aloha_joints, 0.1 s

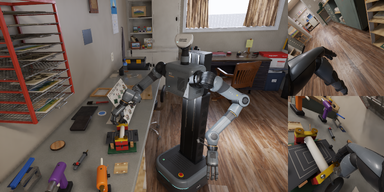R joints 33 37 -43 111 19 -85 61, 591 -105 866, 1 2 -100, 100 -7 1, 15, tips 9 33 122, 25 61 123, 6 68 125, -14 42 57. L joints -52 36 -9 116 -21 -43 83, 241 435 634, 0 0 -100, -71 -70 0, 96, tips 17 13 122, 29 -106 123, 6 -107 125, -18 -107 121. Torso joints 605. Base. Camera 1056 925 1568, -51 -76 -41, -82 57 -4
[-0.911, 0.636, -0.162, 2.022, -0.363, -0.745, 1.455, 1.00, 0.017, 0.013, 0.122, 0.029, -0.106, 0.123, 0.006, -0.107, 0.125, -0.018, -0.107, 0.121, 0.578, 0.638, -0.755, 1.946, 0.326, -1.486, 1.059, 0.16, 0.009, 0.033, 0.122, 0.025, 0.061, 0.123, 0.006, 0.068, 0.125, -0.014, 0.042, 0.057, 0.605, 0.000, 0.000, 0.000]

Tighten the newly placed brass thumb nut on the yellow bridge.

[-0.914, 0.634, -0.162, 2.025, -0.367, -0.746, 1.456, 1.00, 0.017, 0.013, 0.122, 0.029, -0.106, 0.123, 0.006, -0.107, 0.125, -0.018, -0.107, 0.121, 0.595, 0.562, -0.767, 1.903, 0.225, -1.637, 1.241, 0.00, 0.020, 0.060, 0.110, 0.024, 0.052, 0.119, 0.006, 0.051, 0.118, -0.013, 0.042, 0.057, 0.605, 0.000, 0.000, 0.001]
